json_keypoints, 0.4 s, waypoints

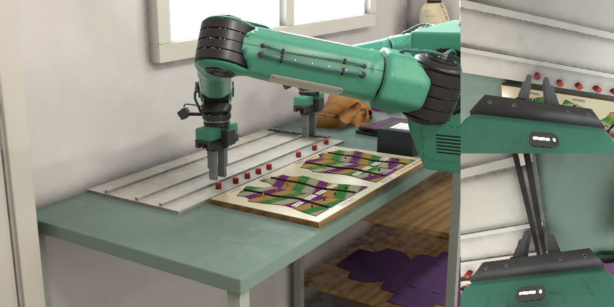R 639 -392 25, 0 0 -100, -9 -100 0, 32. L 603 192 47, 0 1 -100, -9 -100 -1, 24. Base. Camera -311 1580 532, 52 -82 -25, -85 -53 -2
{"right": {"points": [639.1, -392.1, 145.2, 641.0, -366.2, 25.2, 636.5, -418.2, 25.2]}, "left": {"points": [602.3, 190.8, 167.1, 600.8, 169.8, 46.9, 604.7, 213.8, 47.3]}, "base": [0.0, 0.0, 0.000]}

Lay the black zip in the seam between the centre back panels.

{"right": {"points": [638.8, -392.5, 147.2, 640.6, -373.2, 27.3, 636.9, -411.2, 27.2]}, "left": {"points": [601.7, 190.7, 167.9, 600.5, 169.2, 47.8, 604.7, 213.2, 48.1]}, "base": [0.2, -0.1, 0.000]}
